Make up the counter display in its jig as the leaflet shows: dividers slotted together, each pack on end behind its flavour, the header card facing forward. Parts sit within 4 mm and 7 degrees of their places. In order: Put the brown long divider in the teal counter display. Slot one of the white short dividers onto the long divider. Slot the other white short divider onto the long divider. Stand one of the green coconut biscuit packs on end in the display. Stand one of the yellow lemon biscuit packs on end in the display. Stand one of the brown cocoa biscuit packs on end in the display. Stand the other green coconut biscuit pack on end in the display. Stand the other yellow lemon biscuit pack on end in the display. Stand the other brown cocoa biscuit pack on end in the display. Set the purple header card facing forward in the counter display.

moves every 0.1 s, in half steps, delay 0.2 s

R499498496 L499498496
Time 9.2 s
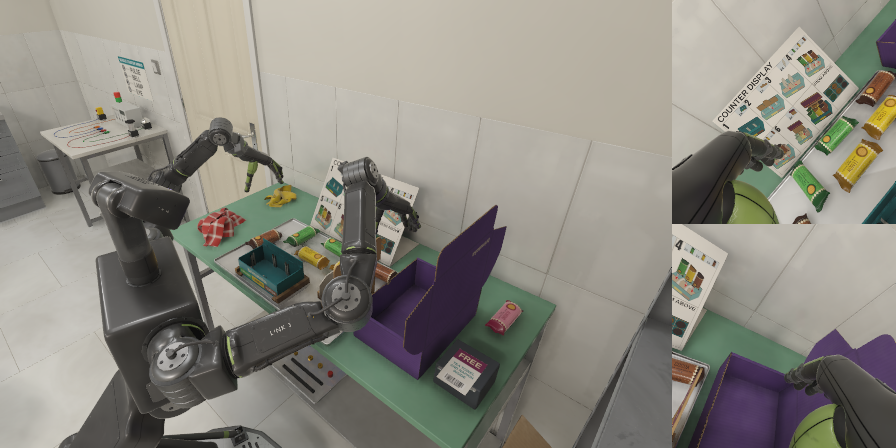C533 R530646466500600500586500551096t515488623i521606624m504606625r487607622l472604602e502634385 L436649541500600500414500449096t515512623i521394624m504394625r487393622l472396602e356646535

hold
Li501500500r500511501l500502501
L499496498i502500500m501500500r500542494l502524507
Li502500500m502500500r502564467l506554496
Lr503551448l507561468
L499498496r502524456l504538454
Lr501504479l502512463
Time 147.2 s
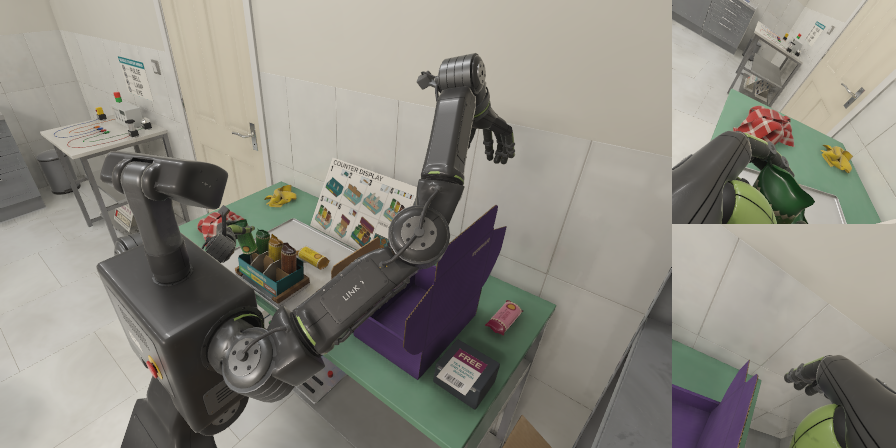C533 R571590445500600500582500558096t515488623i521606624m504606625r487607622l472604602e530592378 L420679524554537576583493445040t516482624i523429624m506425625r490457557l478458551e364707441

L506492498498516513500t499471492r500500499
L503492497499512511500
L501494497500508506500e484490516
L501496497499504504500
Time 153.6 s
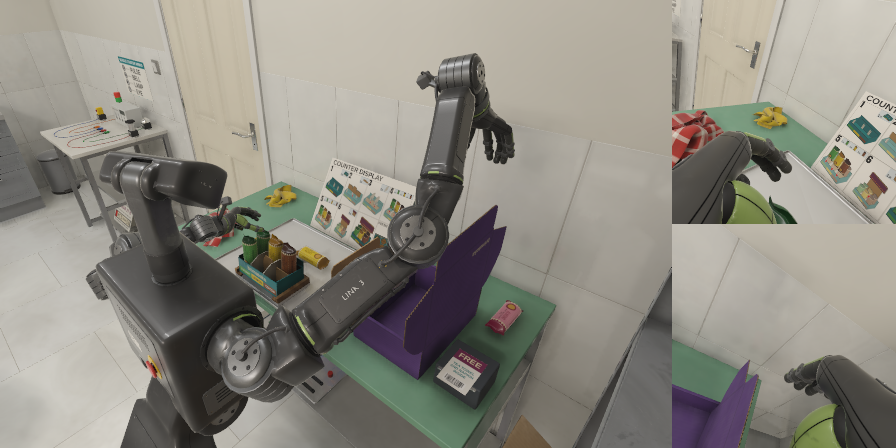C533 R571590446500600500582500558096t515488623i521606624m504606625r487607622l472604602e530592378 L432680535573560534532514406056t515488624i524418626m507418625r490460566l479461560e338679466

L556492504511520551500
L555500500503526552500
L554506503497530552500
L551514506492532551500
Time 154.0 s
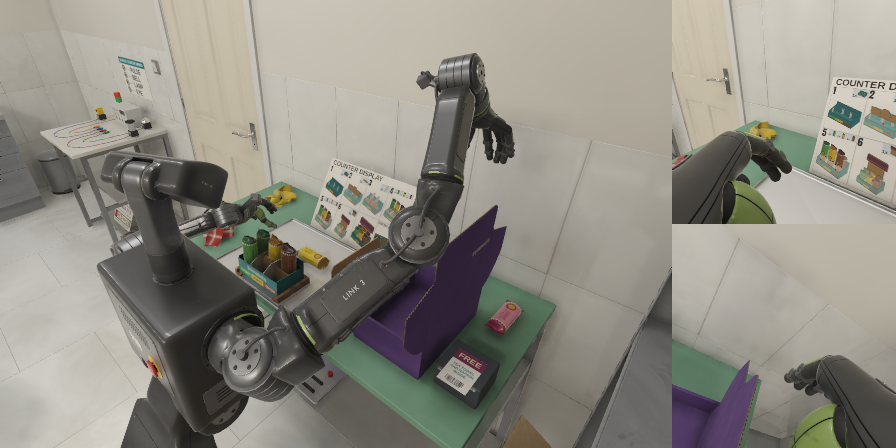C533 R571590445501600500582500558096t515488623i521606624m504606625r487607622l472604602e530592378 L443680538551581529509529405056t515488624i524418626m507418625r490460566l479461560e349670484

L547522509487532549500
L547528514481534544500
L546532518477536544500
L544538523474538541500
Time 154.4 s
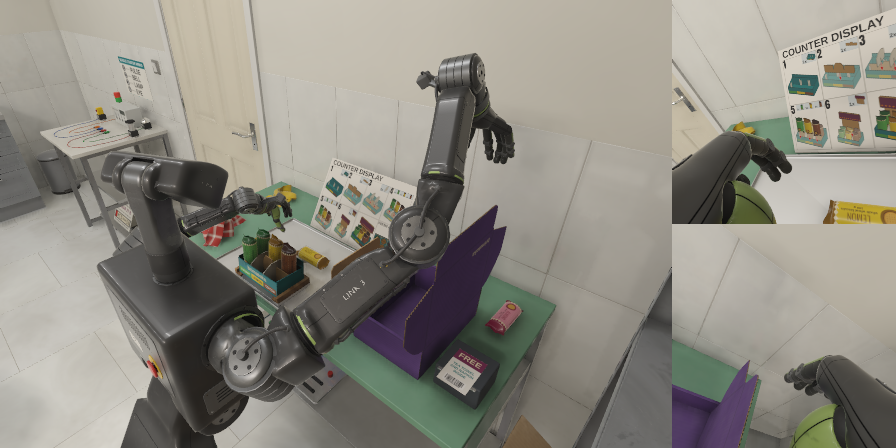C533 R571590445501600500582500558096t515488623i521606624m504606625r487607622l472604602e530592378 L453686540523597511477517404056t515488624i524418626m507418625r490460566l479461560e365668493

L543542528472540537500
L543546532471540533500
L541550533472538529500
L532552527475532521500
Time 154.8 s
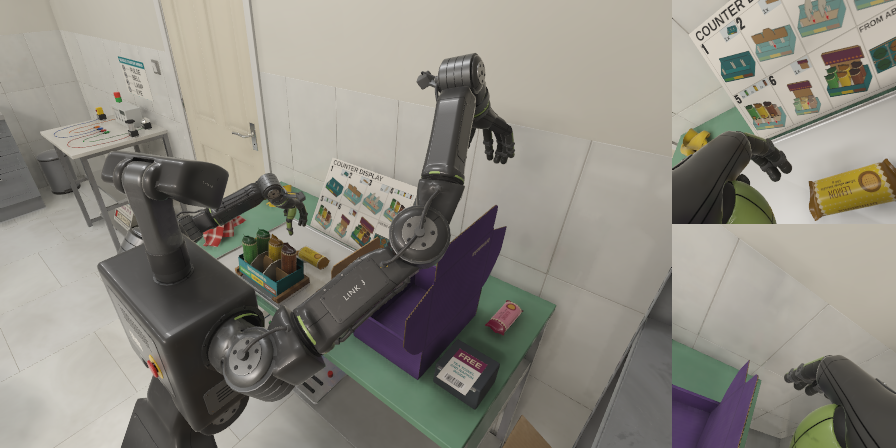C533 R571590445501600500582500558096t515488623i521606624m504606625r487607622l472604602e530592378 L461696545493599487449486415056t515488624i524418626m507418625r490460566l479461560e385665499

L524554521481526517500
L513544513489516510500
L503528503495508504500
L498514501
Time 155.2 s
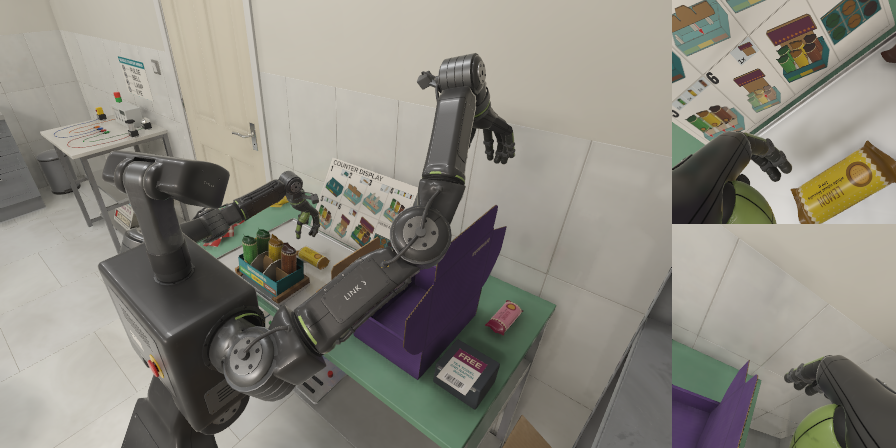C533 R571590445500600500582500558096t515488623i521606624m504606625r487607622l472604602e530592377 L467707550477594474437465430056t515488624i524418626m507418625r490460566l479461560e403661499

hold
hold
hold
L497506497502500499500t500505500i500495500m500495500
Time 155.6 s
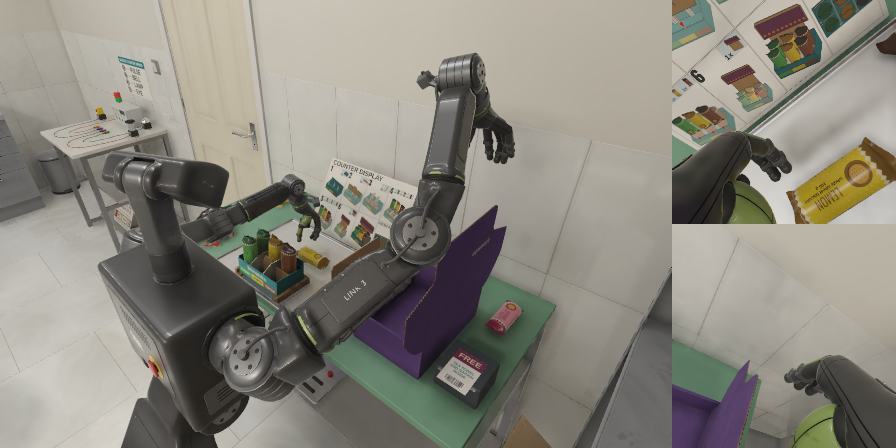C533 R571590445500600500582500558096t515488623i521606624m504606625r487607622l472604602e530592377 L466709550476594474436465431056t515488624i524418626m507418625r490460566l479461560e404661499

L497518497504498499500
L494532496504498499500
L491540492504498499500t500502500
L490542489
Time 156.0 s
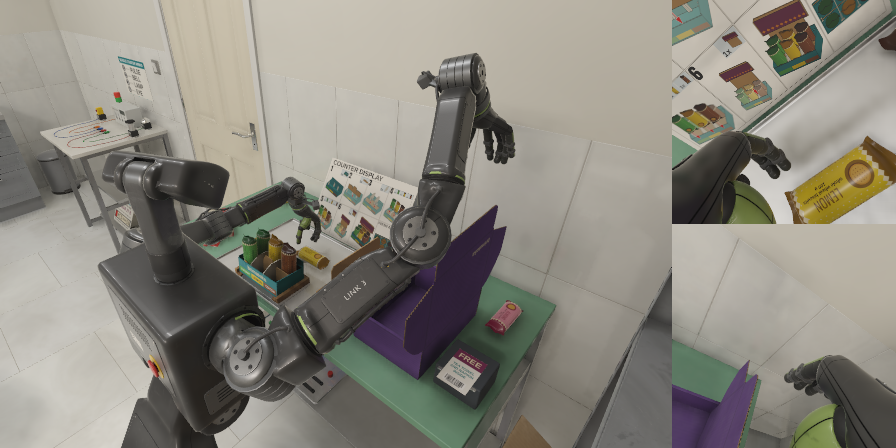C533 R571590445500600500582500558096t515488623i521606624m504606625r487607622l472604602e530592377 L466713550477594476437466430064t515493624i524413626m507414625r490460566l479461560e402664498

L490536489502500499500
L493524492
L494512496
L497504497
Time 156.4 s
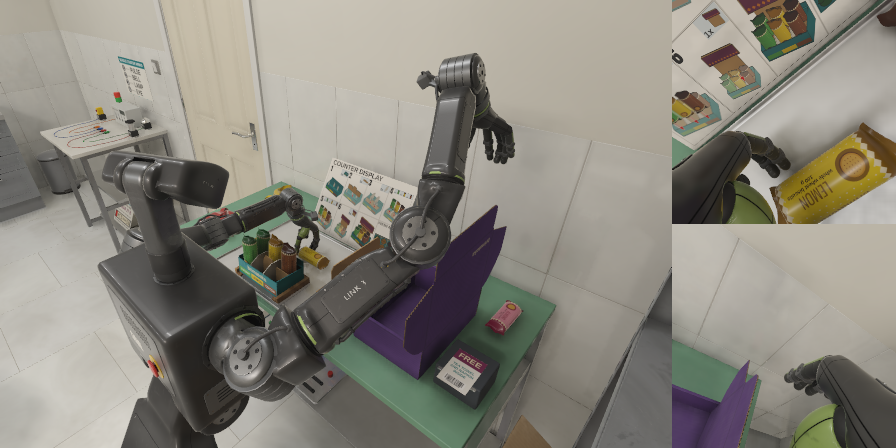C533 R571590445500600500582500558096t515488623i521606624m504606625r487607622l472604602e530592377 L464721548477595477437468430066t515494624i524413626m507413625r490460566l479461560e399668496

L499500496
hold
hold
Lt500495500i500504500m500505500
hold
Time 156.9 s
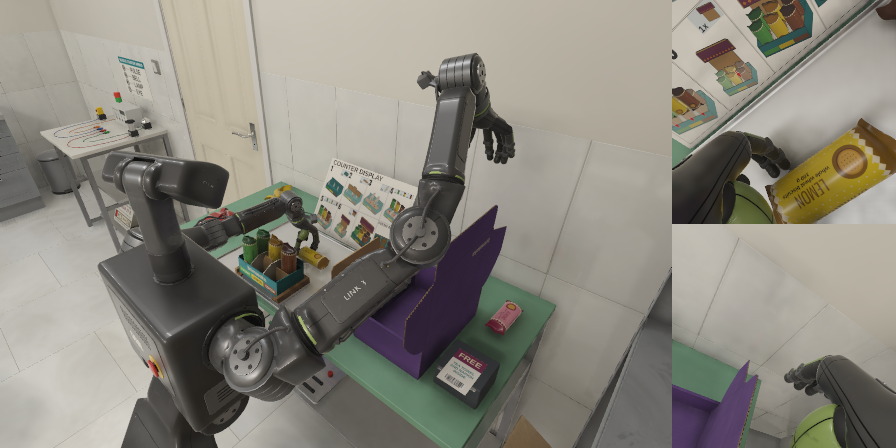C533 R571590445500600500582500558096t515488623i521606624m504606625r487607622l472604602e530592377 L464722548477595477437468430066t515494624i524413626m507413625r490460566l479461560e399669496

Li500504500m500505500
Lt500496500i500504500m500505500
Lt500496500i500505500m500505500
Lt500496500i500505500m500501500
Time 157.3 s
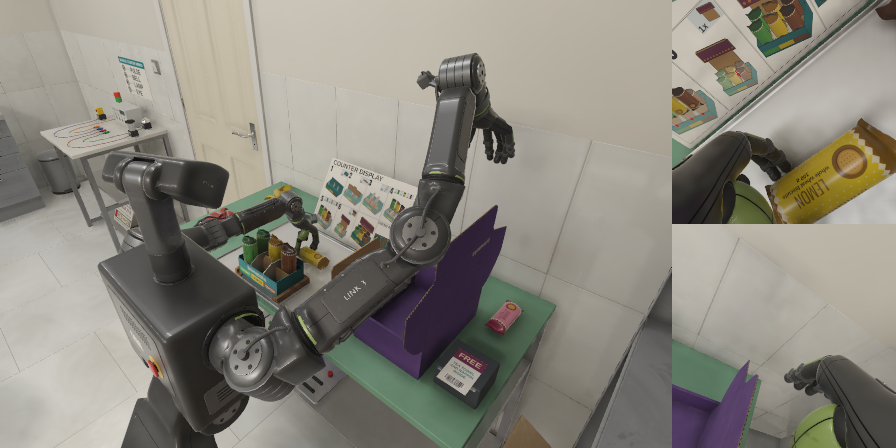C533 R571590445500600500582500558096t515488623i521606624m504606625r487607622l472604602e530592377 L464722548477595477437468430056t515489624i524418626m507419625r490460566l479461560e399669496

Lt500501500i500505500m500499500
Lt500495500i500502500m499503500
Lt501483498i499507499m499509498r500500498l500500498
Lt502472495i499512498m499514497r500500497l501500497
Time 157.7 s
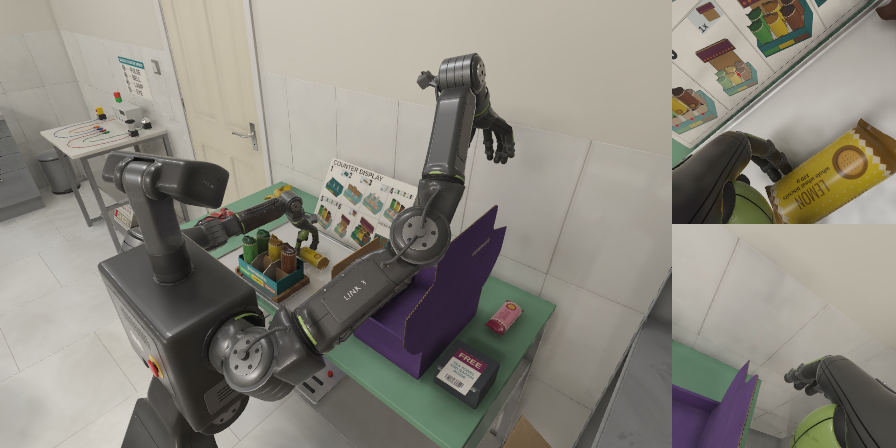C533 R571590445500600500582500558096t515488623i521606624m504606625r487607622l472604602e530592377 L464722548477595477437468430054t515489625i524421626m507420625r490460566l479461560e399668496

L497496499t502470493i499514497m500514496
L497488499t502469493i499515497m500515496r500500497l501499497
L499474498m500516496r500500497
L499454496499502498500l500500498
